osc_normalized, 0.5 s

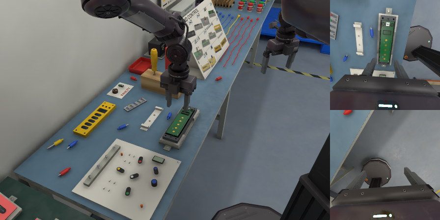R 403 -186 936, 0 0 -100, 0 -100 0, 110. L 332 270 916, 0 1 -100, -70 -71 0, 53. Base. Camera -353 550 1493, 74 -25 -63, -33 -94 -1

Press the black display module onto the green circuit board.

[-0.002, 0.003, 0.001, 0.000, 0.000, 0.000, -1.00, -0.505, 0.502, -0.012, -0.001, -0.004, 0.015, 0.04, 0.000, 0.000, 0.000]
